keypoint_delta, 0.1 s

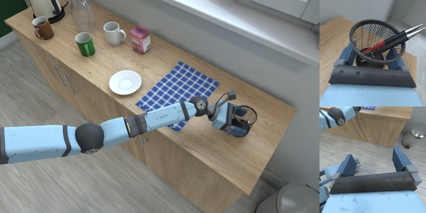R -120 525 -70, 24 56 79, 96 -2 -27, 94. L 291 747 440, 93 27 -25, -25 -3 -97, 79. Camera 1557, -1 82 57, 100 2 0

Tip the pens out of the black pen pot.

R500500500 L497488503502500508492518492
